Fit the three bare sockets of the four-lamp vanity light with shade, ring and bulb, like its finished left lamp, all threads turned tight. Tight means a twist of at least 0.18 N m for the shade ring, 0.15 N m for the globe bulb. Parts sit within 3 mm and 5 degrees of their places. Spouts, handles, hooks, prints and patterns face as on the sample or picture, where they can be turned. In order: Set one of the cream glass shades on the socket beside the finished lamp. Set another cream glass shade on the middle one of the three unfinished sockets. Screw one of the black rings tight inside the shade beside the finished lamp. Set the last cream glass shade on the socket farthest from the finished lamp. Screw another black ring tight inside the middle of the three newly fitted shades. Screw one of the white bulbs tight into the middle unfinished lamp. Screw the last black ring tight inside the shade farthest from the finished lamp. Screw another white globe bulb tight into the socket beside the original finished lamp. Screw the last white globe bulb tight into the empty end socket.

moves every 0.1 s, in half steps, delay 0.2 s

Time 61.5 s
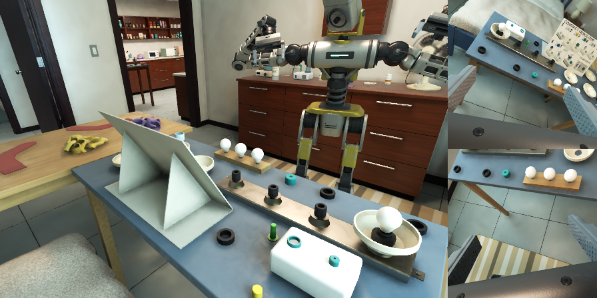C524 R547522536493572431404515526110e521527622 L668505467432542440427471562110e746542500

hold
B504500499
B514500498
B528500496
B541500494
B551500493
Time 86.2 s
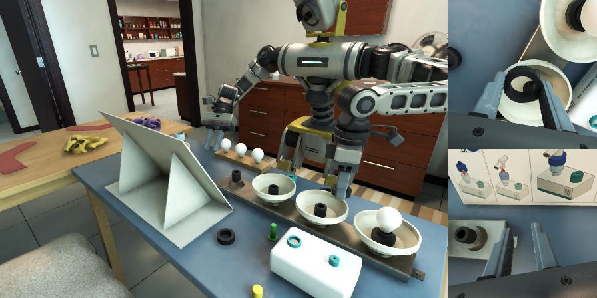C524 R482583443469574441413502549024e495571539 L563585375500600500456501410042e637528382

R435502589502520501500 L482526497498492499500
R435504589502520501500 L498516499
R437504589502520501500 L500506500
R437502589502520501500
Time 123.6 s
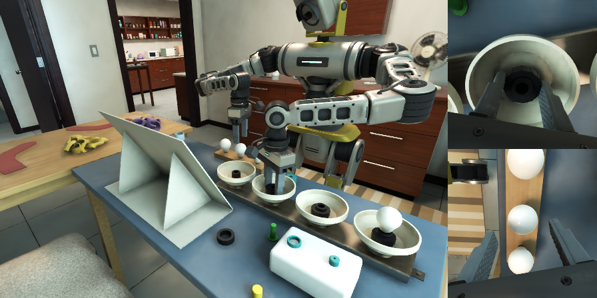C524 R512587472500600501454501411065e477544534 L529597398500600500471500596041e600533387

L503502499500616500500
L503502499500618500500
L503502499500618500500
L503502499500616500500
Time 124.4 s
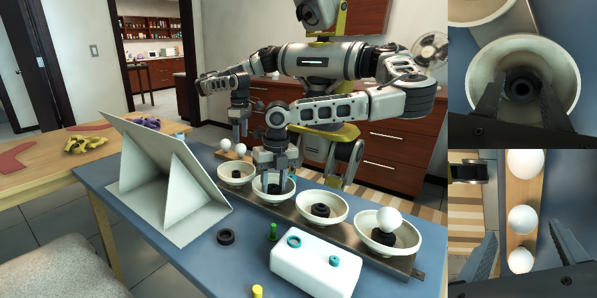C524 R512587472500600501454501411065e477544534 L530597398500600500600500510041e600531387

L501502498501616498500
L501502498500614500500
L501502498500600500500
L500500500500582500500
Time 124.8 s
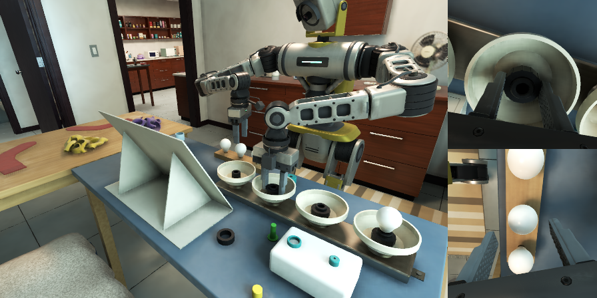C524 R512587472500600501454501411065e477544534 L530597398500600500571500429041e600530387

L500500500500556500500
L500500500500532500510
L500500500500506500500
L500500500500484500500e498492499
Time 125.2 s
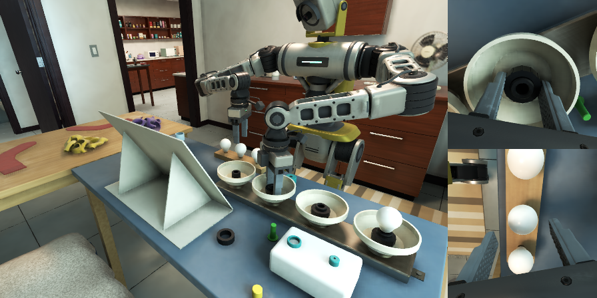C524 R512587472500600501454501411065e477544534 L530597398500600500520500402041e600529387

L500500500500456500500
L500500500500428500500
L500500500500406500500
L500500500500390500500
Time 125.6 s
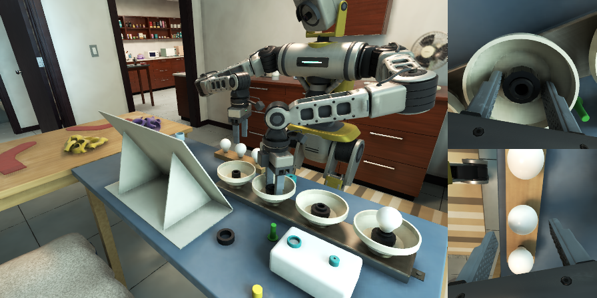C524 R512587472500600501454501411065e477544534 L530597398500600500528500404051e600528387

L500500500500384500500
L500500500500382500500
L500500500500382500500
L500500500500382500500
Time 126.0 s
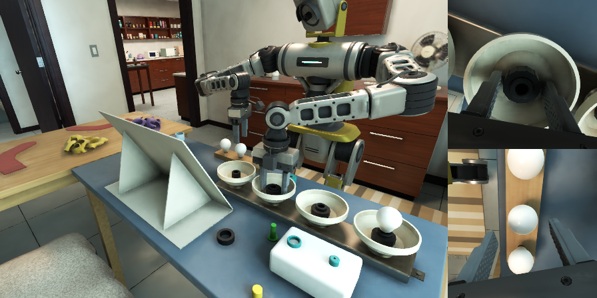C524 R512587472500600501454501411065e477544534 L530597398500600500588500452051e600529387

L500500500500382500500
L500500500500382500500
L500500500500382500500
L500500500500382500500
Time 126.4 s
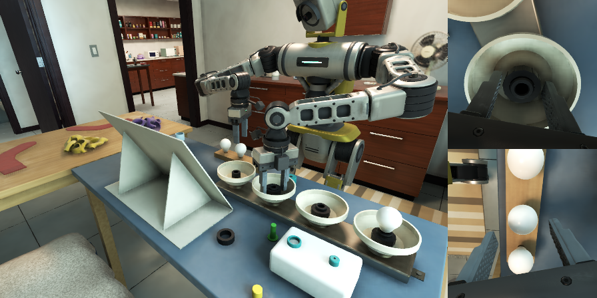C524 R512587472500600501454501411065e477544534 L530597398500600500596500528051e600531387

L500500500500382500500
L500500500500382500500
L500500500500382500500
L500500500500382500500
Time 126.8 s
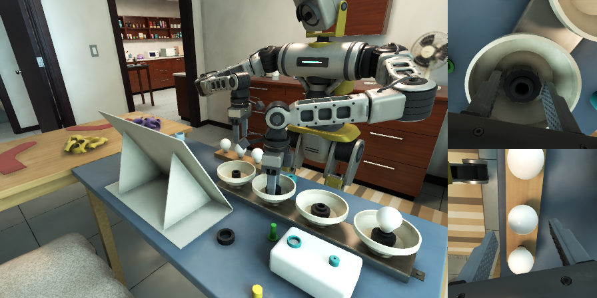C524 R512587472500600501454501411065e477544534 L530597398500600500538500592051e600533387

L500500500500382500500e502504501
L500500500500382500500
L500500500500382500500
L500500500500382500500
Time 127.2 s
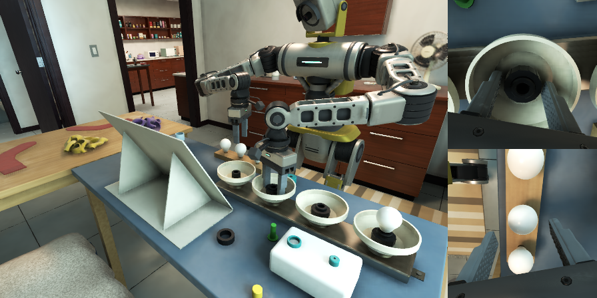C524 R512587472500600501454501411065e477544534 L530597398500600500442500582051e601534387

L500500500500384500500
L500502500501384498500
L500500500501382498500
L500500500500384500500
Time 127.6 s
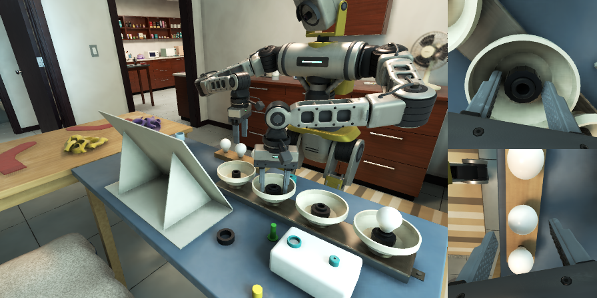C524 R512587472500600501454501411065e477544534 L530597398500600500400500507051e601536388

L499500502500398500500e500502500
L500500500500418500487
L500500500500444500500
L500500500500466500500
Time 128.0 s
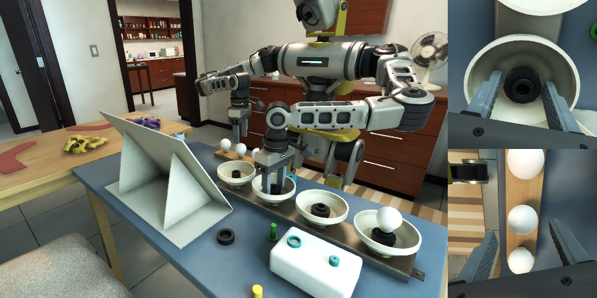C524 R512587472500600501454501411065e477544534 L530597398500600500429500430051e601538388

L500500500500484500500
L500500500500496500494
hold
hold
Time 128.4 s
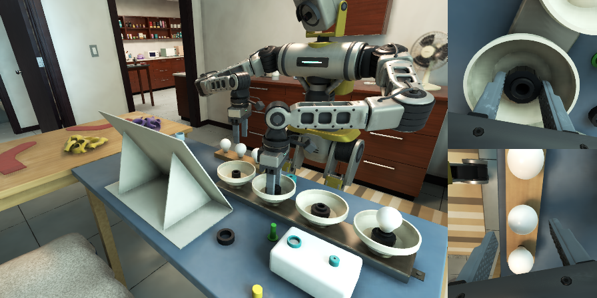C524 R512587472500600501454501411065e477544534 L530597398500600500453500412042e601539388

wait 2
L500500500500536500500
L500500500500572500500
L500500500500592500500
L500500500500604500500
L502500501500610500500
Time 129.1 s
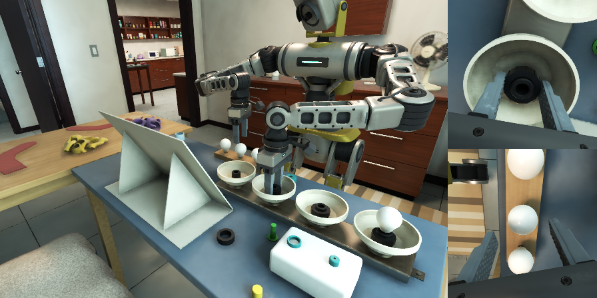C524 R512587472500600501454501411065e477544534 L530597398500600500431500428042e601538388

L502500501500610500500
L502500501500610500500
L502500501500610500500
L502500501500610500500
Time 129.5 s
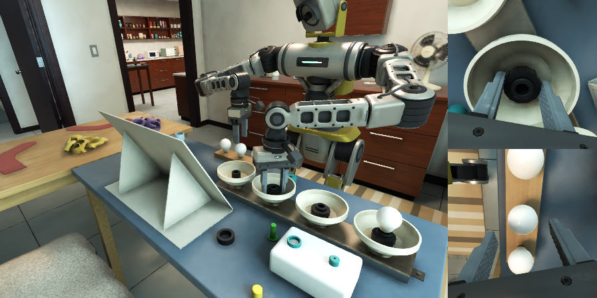C524 R512587472500600501454501411065e477544534 L530597398500600500400500500042e601536388

L502500501500610500500
L502500501500610500500
L502500501500610500500
L502500501500610500500
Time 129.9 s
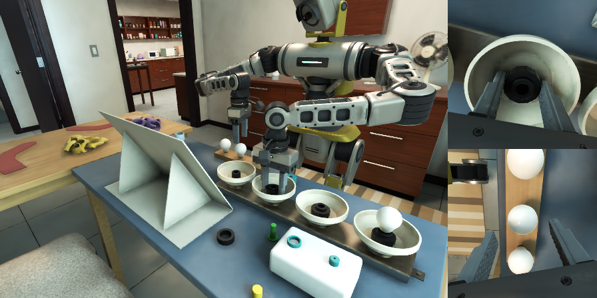C524 R512587472500600501454501411065e477544534 L529597398500600500433500574042e601534387

L502500501500610500500
L502500501500610500500
L503500499500612500500
L503500499500612500500
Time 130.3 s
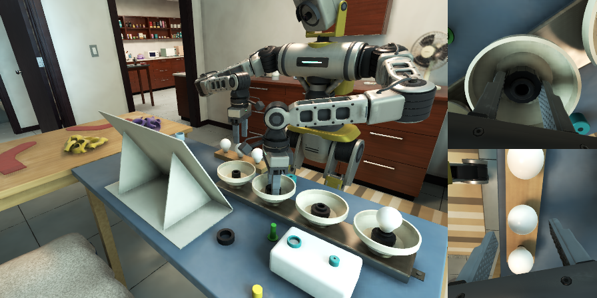C524 R512587472500600501454501411065e477544534 L529597398500600500509500600042e600533387

L503500499500610500500
L503500499500610500500
L503500499500610500500
L503500499500610500500
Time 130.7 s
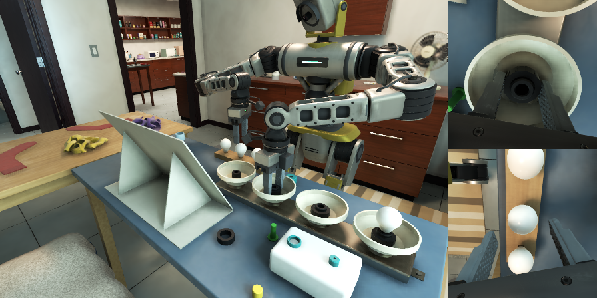C524 R512587472500600501454501411065e477544534 L529597398500600500574500567042e600532387

L503500499500610500500
L501500498500610500500
L501500498500610500500
L501500498500610500500
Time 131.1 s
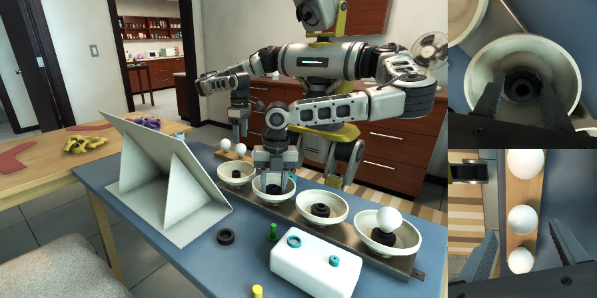C524 R512587472500600501454501411065e477544534 L530597398500600500600500491042e600531387

L501500498500608500500e498488499
L501500498500594500500
L500500500500576500500
L500500500500552500500
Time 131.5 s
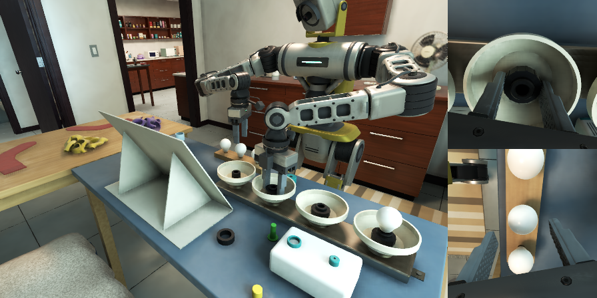C524 R512587472500600501454501411065e477544534 L530597398500600500552500414042e600529387

L500500500500530500510
L500500500500506500509
L500500500500484500500
L500500500500456500500
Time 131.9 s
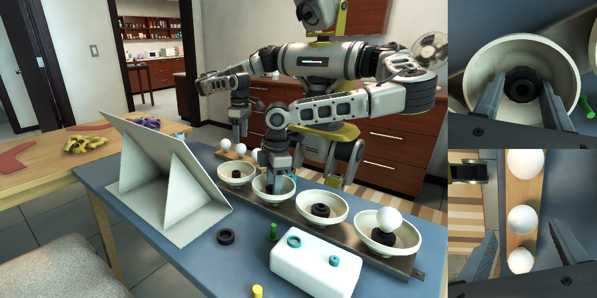C524 R512587472500600501454501411065e477544534 L530597398500600500512500401044e600528387

L500500500500430500500
L500500500500406500500
L500500500500390500500
L500500500500384500500
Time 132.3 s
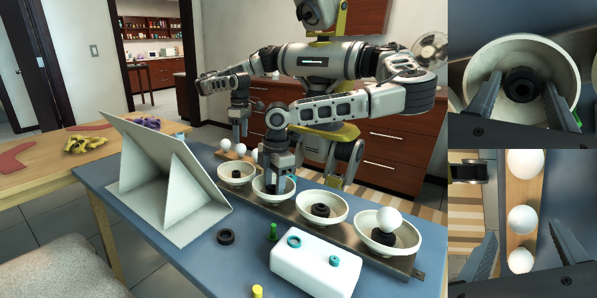C524 R512587472500600501454501411065e477544534 L530597398500600500542500409051e600529387

L500500500500382500500
L500500500500382500500
L500500500500382500500
L500500500500382500500
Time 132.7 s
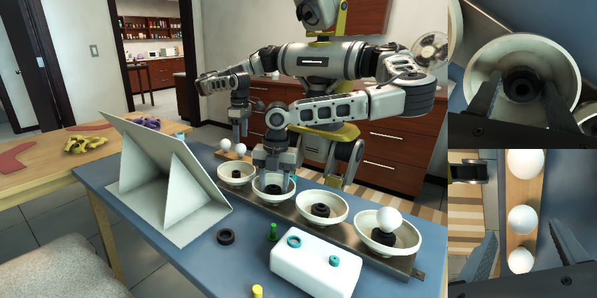C524 R512587472500600501454501411065e477544534 L530597398500600500596500472051e600530387

L500500500500382500500
L500500500500382500500e503498499
L502500501500382500500
L500500500500382500500
